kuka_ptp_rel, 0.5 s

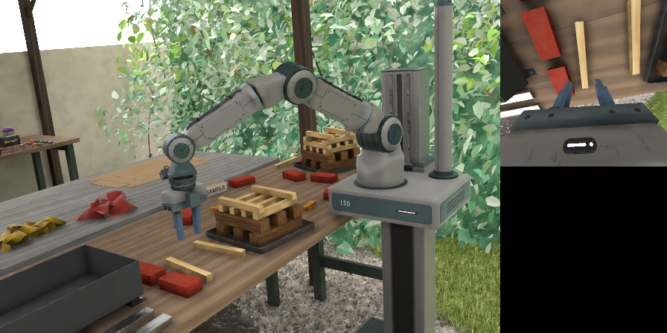R joints 13 54 -18 65 16 63 65, 666 -246 122, 0 0 -100, -99 11 0, 44. Torso joints 548. Base. Camera 1495 692 585, -74 -63 -24, -63 77 -9

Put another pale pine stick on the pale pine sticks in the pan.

PTP_REL {A1 2.34, A2 5.76, A3 0.92, A4 -1.32, A5 0.97, A6 -4.45, A7 -1.98}
